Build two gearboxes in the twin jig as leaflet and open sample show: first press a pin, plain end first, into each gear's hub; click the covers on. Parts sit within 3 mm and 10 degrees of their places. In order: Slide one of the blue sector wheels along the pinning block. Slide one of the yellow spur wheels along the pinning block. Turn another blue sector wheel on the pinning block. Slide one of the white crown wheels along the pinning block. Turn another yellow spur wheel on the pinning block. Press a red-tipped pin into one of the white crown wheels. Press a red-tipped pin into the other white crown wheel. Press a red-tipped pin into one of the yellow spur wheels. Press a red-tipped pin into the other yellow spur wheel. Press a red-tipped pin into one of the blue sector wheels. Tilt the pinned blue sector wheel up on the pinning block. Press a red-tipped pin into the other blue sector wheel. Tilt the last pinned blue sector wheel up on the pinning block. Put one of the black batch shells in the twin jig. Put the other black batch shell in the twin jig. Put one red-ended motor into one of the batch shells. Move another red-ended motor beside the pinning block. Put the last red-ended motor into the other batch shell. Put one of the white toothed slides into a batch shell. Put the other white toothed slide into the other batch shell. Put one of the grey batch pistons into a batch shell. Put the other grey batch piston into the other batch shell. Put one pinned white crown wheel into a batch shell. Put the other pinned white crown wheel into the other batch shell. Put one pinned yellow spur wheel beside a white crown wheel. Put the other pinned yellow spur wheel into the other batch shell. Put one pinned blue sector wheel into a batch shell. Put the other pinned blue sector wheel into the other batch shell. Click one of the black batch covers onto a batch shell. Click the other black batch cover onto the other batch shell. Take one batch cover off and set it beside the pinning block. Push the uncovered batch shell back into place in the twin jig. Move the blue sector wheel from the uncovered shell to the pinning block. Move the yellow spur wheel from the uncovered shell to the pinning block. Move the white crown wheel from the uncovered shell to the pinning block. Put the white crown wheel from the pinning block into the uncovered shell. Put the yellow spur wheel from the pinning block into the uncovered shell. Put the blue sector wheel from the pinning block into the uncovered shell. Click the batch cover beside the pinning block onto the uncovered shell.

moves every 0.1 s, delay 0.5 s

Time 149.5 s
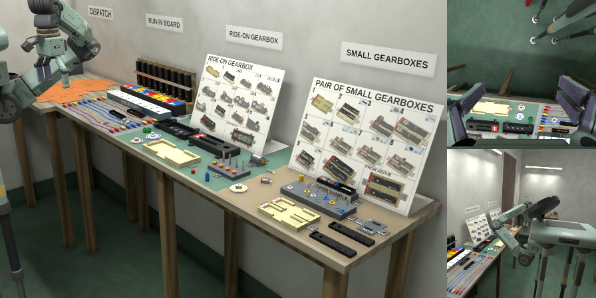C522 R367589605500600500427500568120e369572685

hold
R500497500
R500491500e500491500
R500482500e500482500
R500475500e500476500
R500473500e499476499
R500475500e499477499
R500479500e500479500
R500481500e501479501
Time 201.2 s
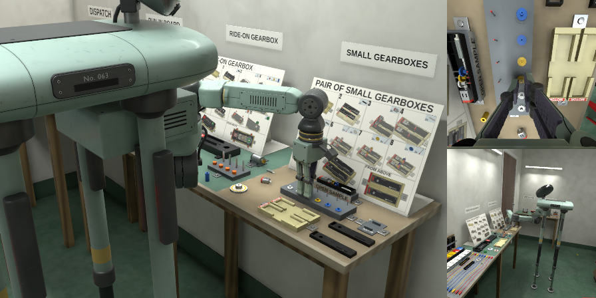C522 R556647541499600499424499436010e470588569

R490501533501500500500
R494505520
R498504509
R500502502
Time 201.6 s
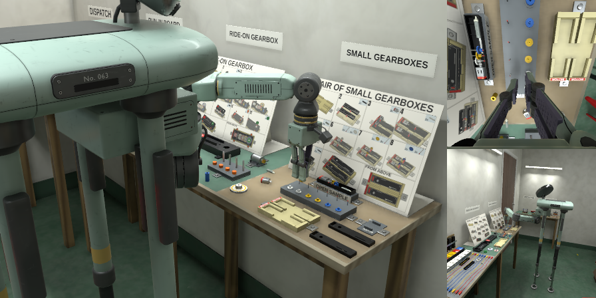C522 R552638555500600499424499436009e464585568

hold
hold
hold
hold
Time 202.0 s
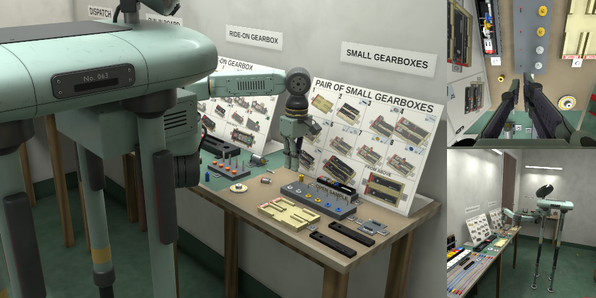C522 R549639564500600500424499436007e460586568

hold
R506507492
R511514486
R509516488
R503512496
R500509500
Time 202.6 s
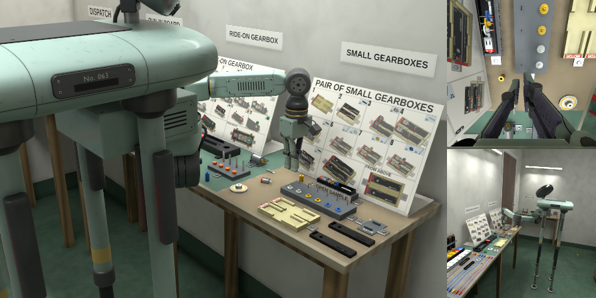C522 R550639564500600500424500436007e460586568

R500507500
hold
hold
hold
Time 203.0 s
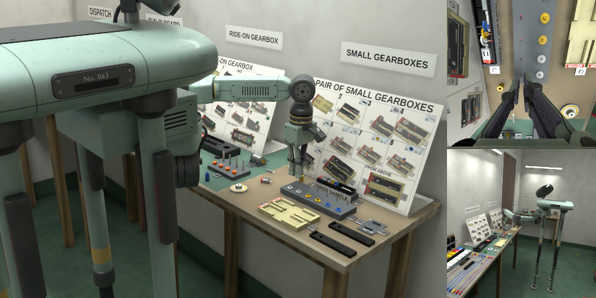C522 R553644560499600500424500436007e463588569

R500500500500500500493
hold
hold
hold
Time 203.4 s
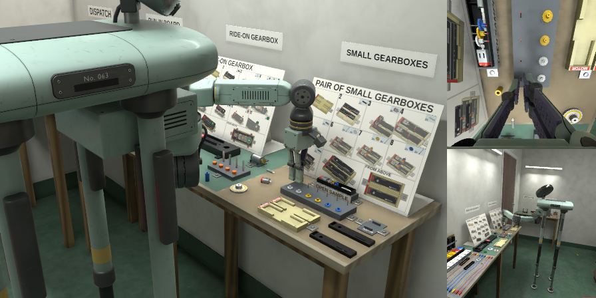C522 R553647560500600500424500436007e463589569

hold
hold
R500494500e501500500
R499487500e498499500
R495481496e494494499
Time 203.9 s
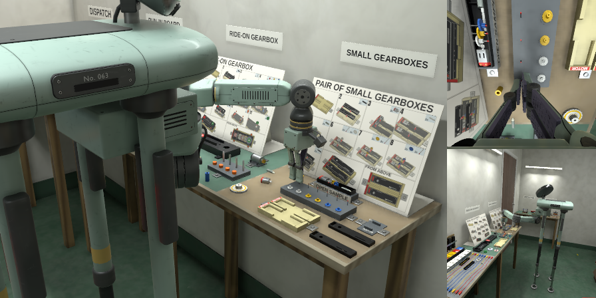C522 R553647560500600500424500436001e463589569

R490479491e492488497
R485482487e487490497
R484488487
R487494489
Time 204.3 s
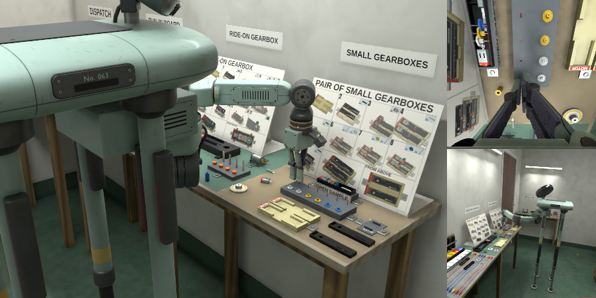C522 R553645560500600500424500436000e463589569

R492498493
R497500497
hold
hold
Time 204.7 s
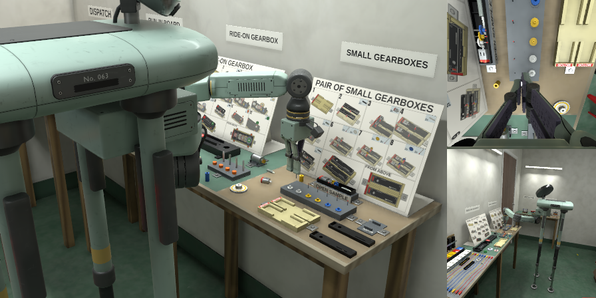C522 R548637556500600500424500436000e458585568

hold
hold
hold
R500507500
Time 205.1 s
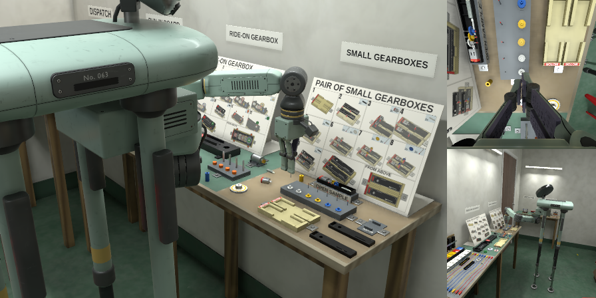C522 R545636554500600500424500436000e456585567

R500514500499500500500
R500515500
R500511500
R500508500
R500506500
R500504500
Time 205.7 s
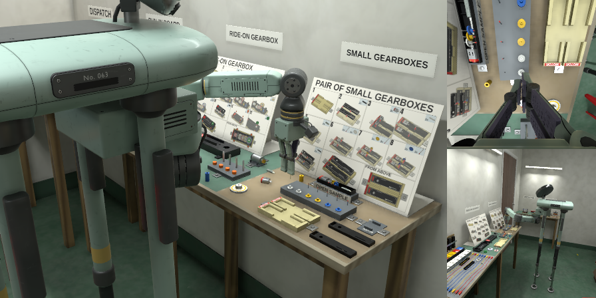C522 R545639554499600499424499436000e456586568

hold
hold
hold
R500501500
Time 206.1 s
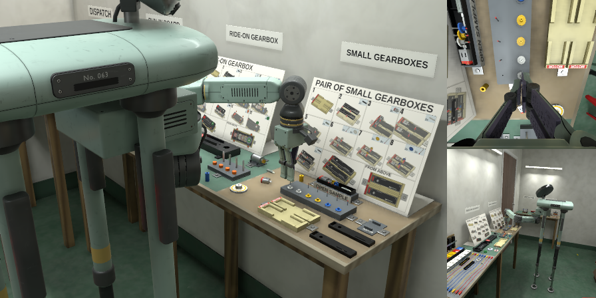C522 R545643554500600499424499436000e456588568

R500503500501500500500
R500507500
R500509500
R500510499
R500508499
hold
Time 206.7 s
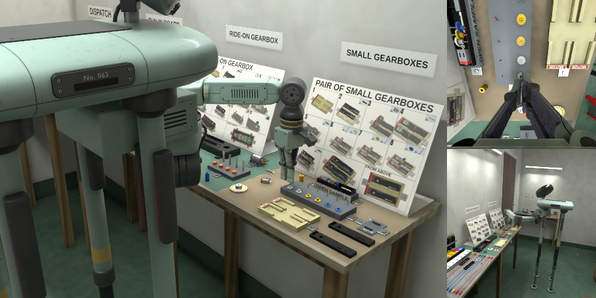C522 R545644554500600499424499436000e456589568

hold
R500501500
R500496500
R500492500500500500500
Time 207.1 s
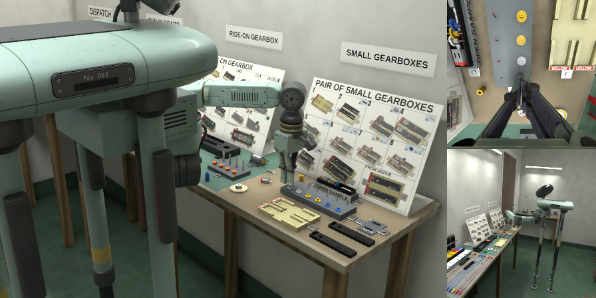C522 R545646554500600500424500435000e456590568

R500490500501500500500
R502493500506500505500
R504496501513500511500
R506499501518500516500
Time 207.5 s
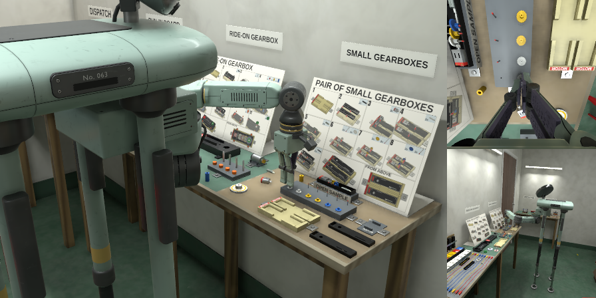C522 R545646554500600500424500436000e456589568

R507500501521500518500
R507501501522500518500
R507502501523500518500
R507504499522500518500
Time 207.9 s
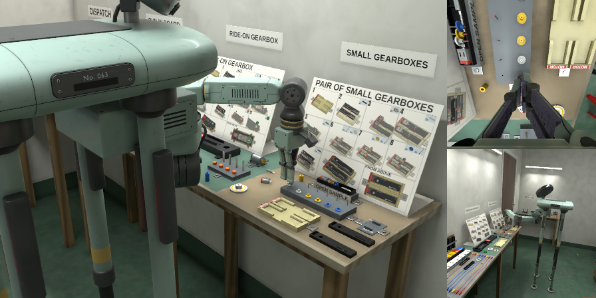C522 R546643554495600506424500436000e462583568

R506505498519500516500e555492482
R503505498512500510500e535491485
R501503499e514490491
hold
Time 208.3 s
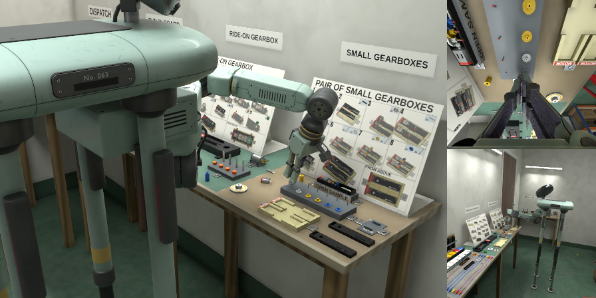C522 R548644555471589534424500435000e486573564

R500501500500500500510
R500501500500500500508
hold
hold
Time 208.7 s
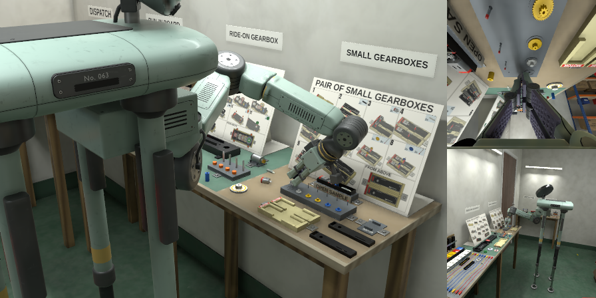C522 R550645554455572553424500435000e502569558

hold
hold
R502496499496500497495
R504492498492500493500
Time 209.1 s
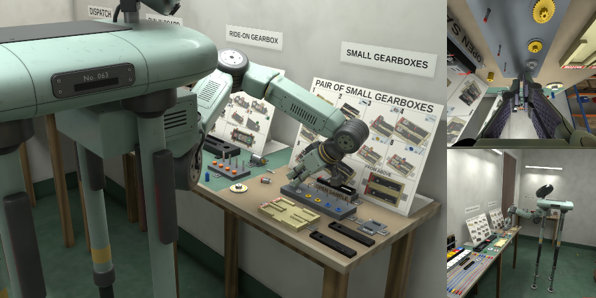C522 R550646554455572553424500435014e502569558

R504489499488500490500
R502490500486500488500
R502491503485500487500
R502492504485500487500
R504493505485500487500
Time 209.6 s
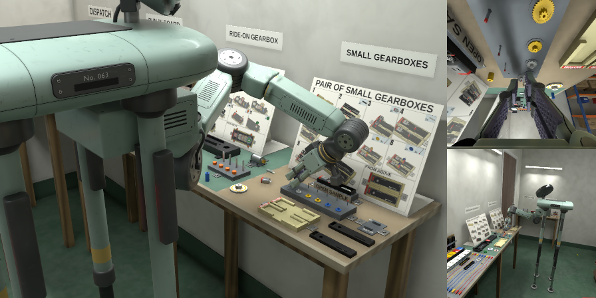C522 R551645554457575550424500435008e499568559

R504494505485500488500
R505495507485500488500
R505497507485500488500
R504501506486500488500
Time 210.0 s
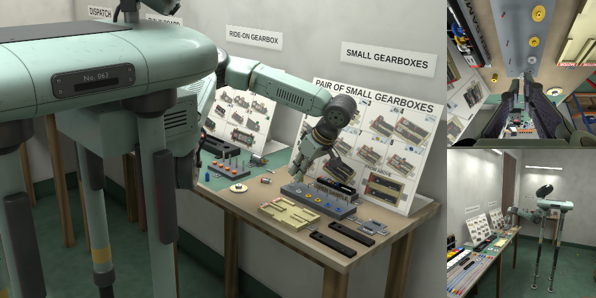C522 R552641554472590534424500435008e484568563

R503505504489500490500
R502504502494500494500
hold
hold
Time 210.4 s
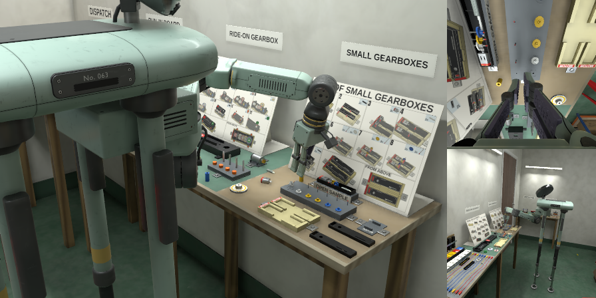C522 R554638556489598513424500435008e471575566

hold
hold
hold
hold
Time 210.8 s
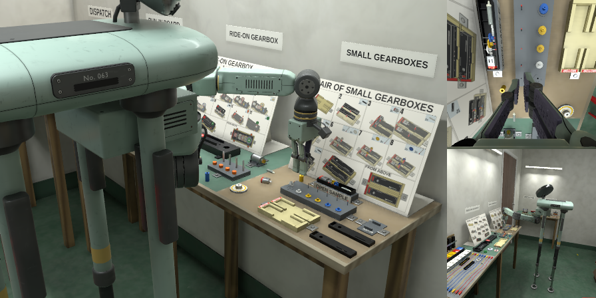C522 R555639558501600500424500435008e465581567

R506508493
R511515487
R509516489
R504512496
R500509499
R500507500
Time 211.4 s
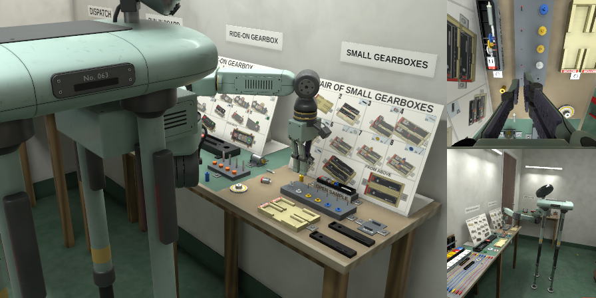C522 R556640557500600500424501435008e466581567

R500504500
hold
hold
hold
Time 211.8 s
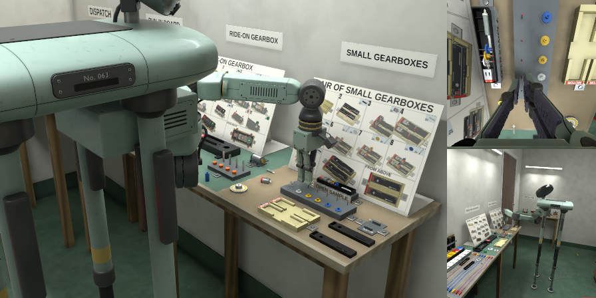C522 R558646554500600500424500435008e469583568

R500500500500500500492
hold
hold
hold
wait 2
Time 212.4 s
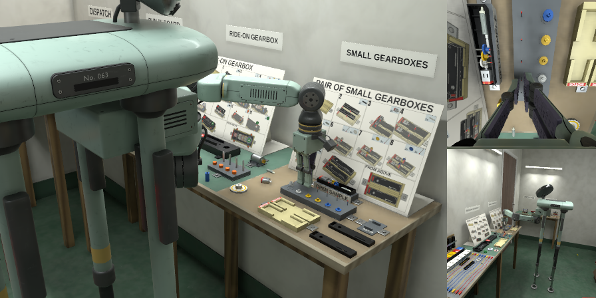C522 R558647554500600500424500435008e469584568

hold
hold
hold
hold
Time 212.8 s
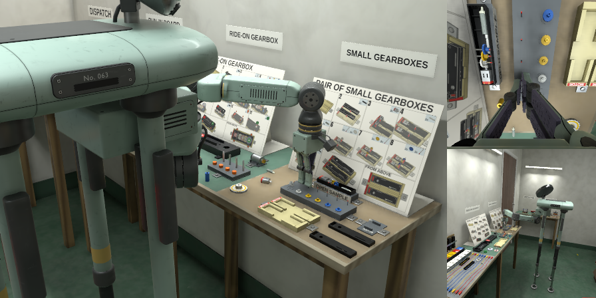C522 R558647554500600500424500435001e469584568

R500493500
R499487499
R494481496
R489480491
R485482488
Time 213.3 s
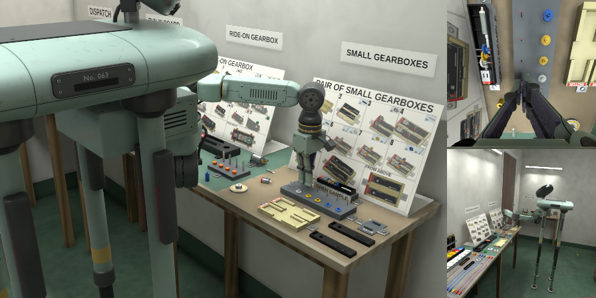C522 R558647554500600500424500435000e469584568

R483488486
R487494489
R492498493499500501500
hold
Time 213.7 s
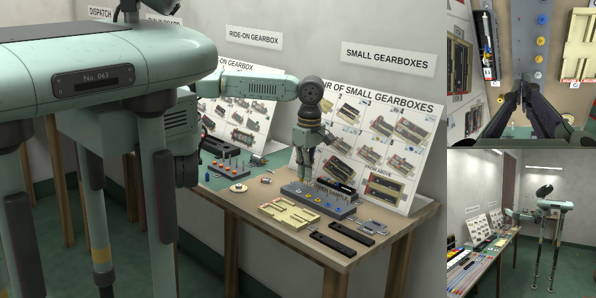C522 R556640552501600500424501435000e466580567

R499501500
hold
hold
hold
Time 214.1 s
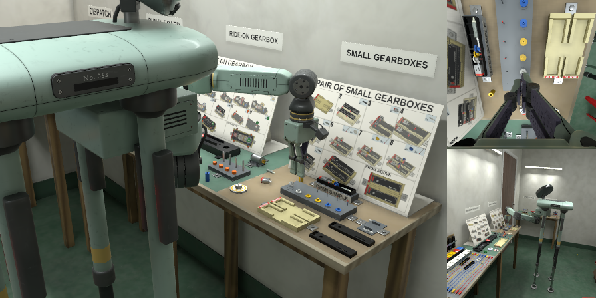C522 R550636548500600500424500435000e462578566

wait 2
R501507500
R501514500
R500515500
R500511500
R500508500
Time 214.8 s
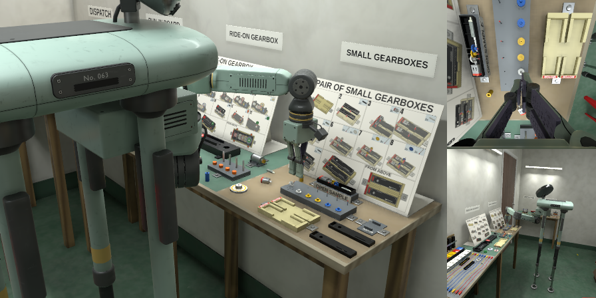C522 R550637548500600500424500435000e462578566

R500506500
R500504500
hold
hold
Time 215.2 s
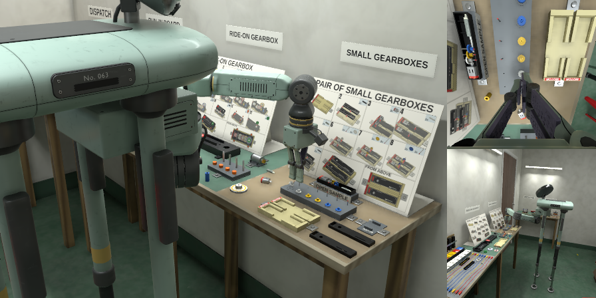C522 R550642548500600500424500435000e462580567

hold
R500501499
R500502499
R500504500
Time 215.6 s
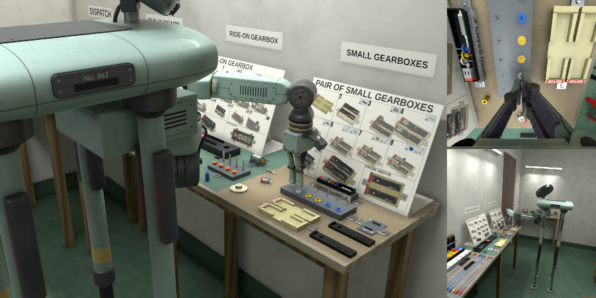C522 R550644548500600500424500435000e462581567

R500505500
R500504500
hold
hold
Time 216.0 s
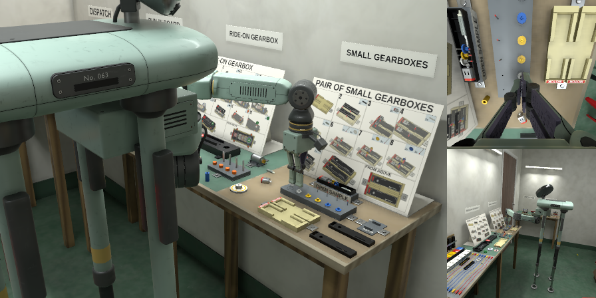C522 R551644548500600500424500435000e462581567

hold
R500502500
R500504500
R500506500
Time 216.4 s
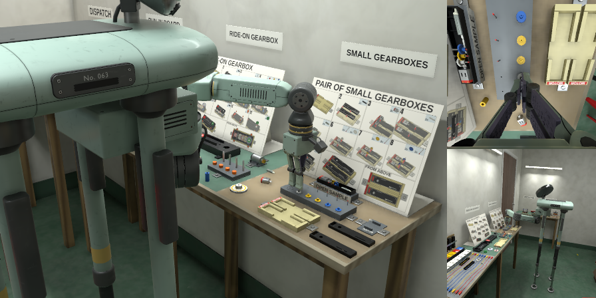C522 R550646548500600500424500435000e462582568

R500507500
hold
hold
R500501500
R500496500
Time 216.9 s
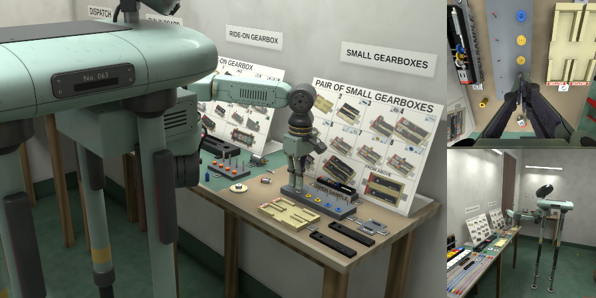C522 R550647548500600500424500435000e462583568

R500492500
R500490500501500501500
R502493501507500505500
R504496502513500511500
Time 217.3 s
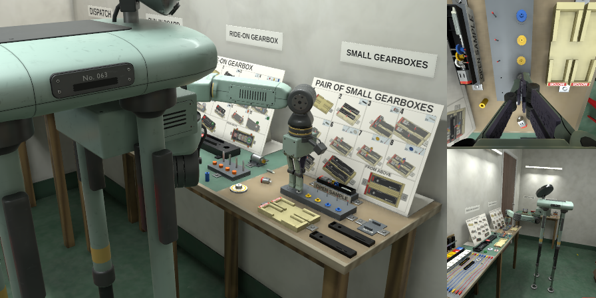C522 R551647548500600500424500435000e462583568

R505498502518500516500
R506500502521500518500
R506501502522500518500
R506502502523500518500
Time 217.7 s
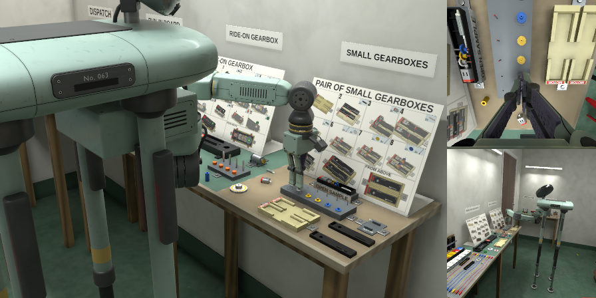C522 R550644548499600501424500435000e465579567

R506504500522500518500
R505505498520500517500
R503505498513500510500
R501504500
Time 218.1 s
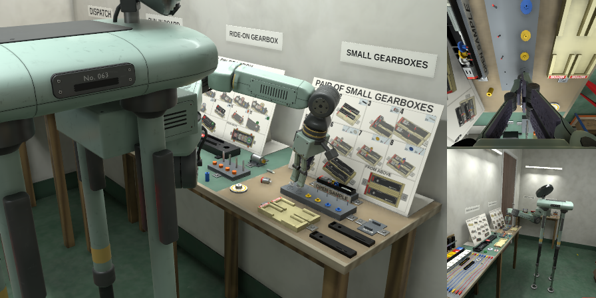C522 R553643549477593527424499435000e487569562

hold
R500501500499500500510
R500501499499501500508
hold
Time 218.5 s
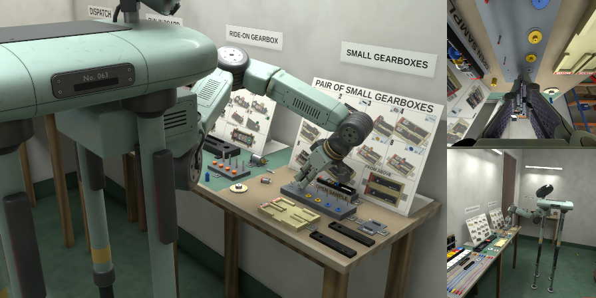C522 R555645548456573552424500435000e508568555

R500500500500500500500
hold
hold
hold
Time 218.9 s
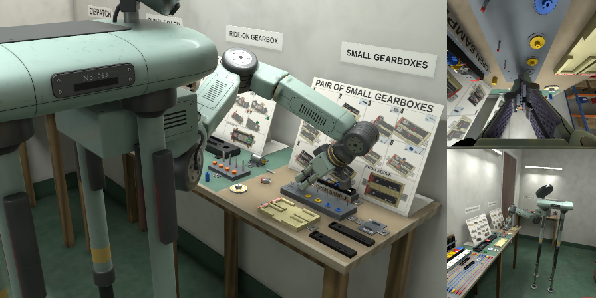C522 R555646548455572553424500435005e508568555

R502496499496500497495
R504491498492500493500
R504489498488500490500
R503491500486500488500
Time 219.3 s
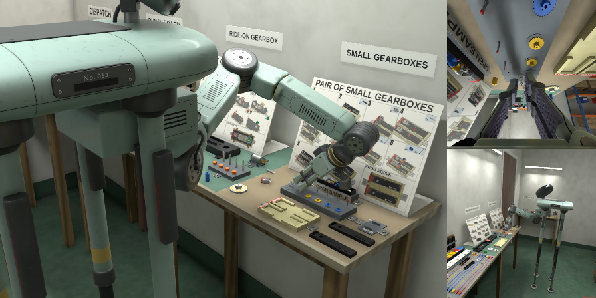C522 R555646548455572553424500435014e508568555

R503492502485500487500e463505514
R503492503485500487500
R504492504485500488500
R505493505485500488500
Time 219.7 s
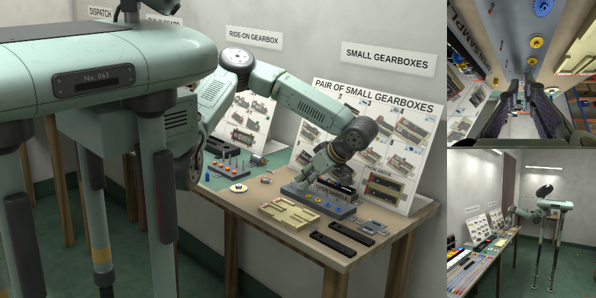C522 R556644548460579547424500435008e502567557

R505495506485500487500
R505497506485500487500
R505501505486500489500
R504504503489500491500
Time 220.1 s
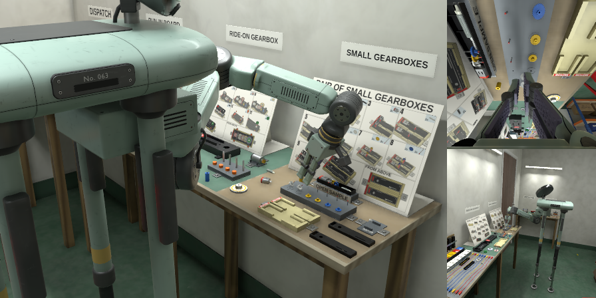C522 R557640549476593529424500435008e487569562

R502504501494500495500
R501502500498500498500
hold
hold
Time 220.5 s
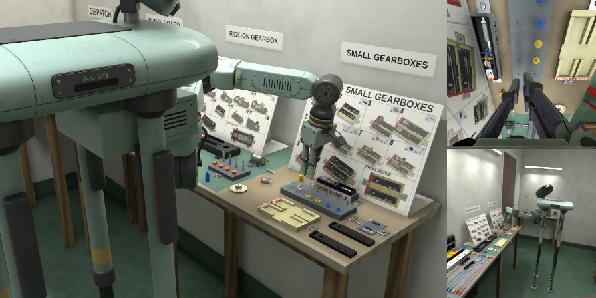C522 R560638551494599508424500435008e474576566

hold
hold
hold
R506508493
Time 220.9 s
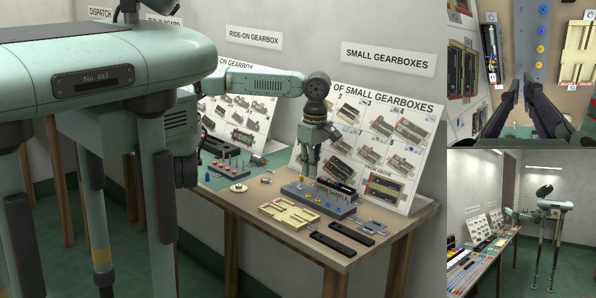C522 R561639551500600500424500435008e472580567

R511515487
R509516489
R504512496
R500509500
R500506500
R500504500
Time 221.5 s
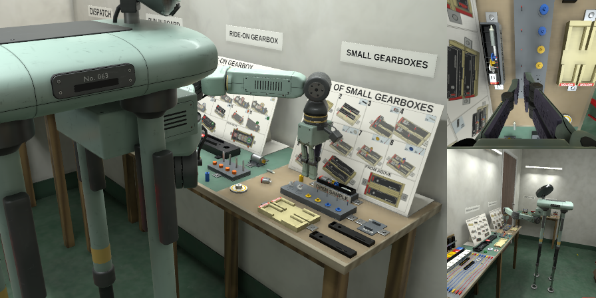C522 R562641549500600500424500435008e474581567

hold
hold
hold
R500499500
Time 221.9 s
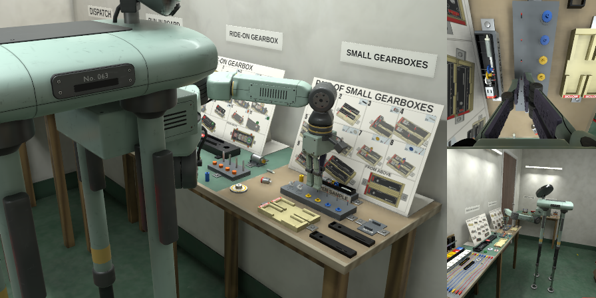C522 R564646548500600500424500435008e476582568

hold
hold
hold
R500500500500500500492
hold
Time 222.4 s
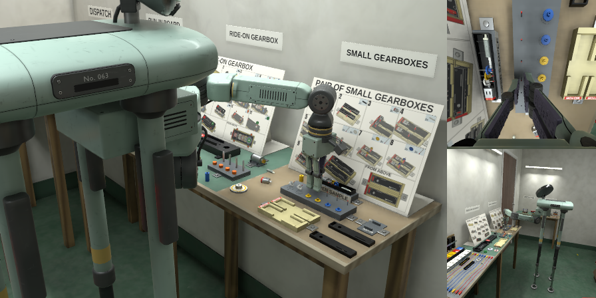C522 R564647548500600500424500435008e476583568

hold
hold
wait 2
R500494500
R499487499
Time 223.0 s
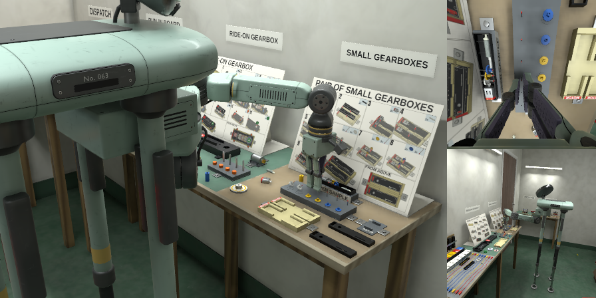C522 R564647548500600500424500435002e476583568

R494481496
R489479492
R485482488
R484488486
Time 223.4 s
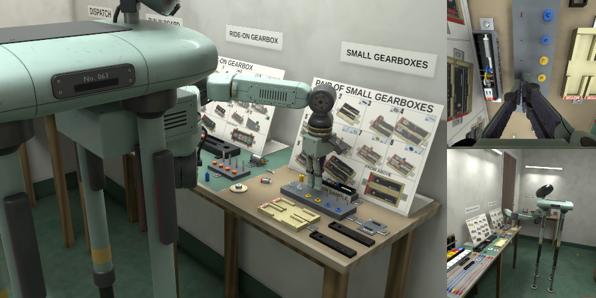C522 R564646548500600500424500435000e476582568

R487494489
R492498493
R497500497
hold
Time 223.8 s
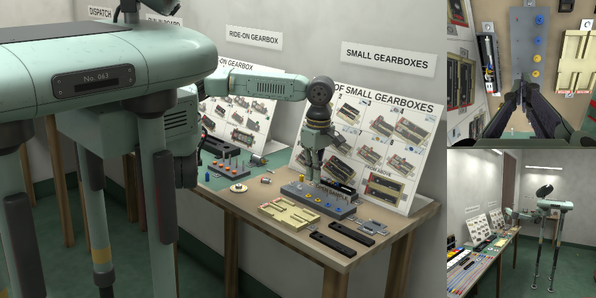C522 R561639545500600501424501435000e472578567

hold
hold
hold
hold
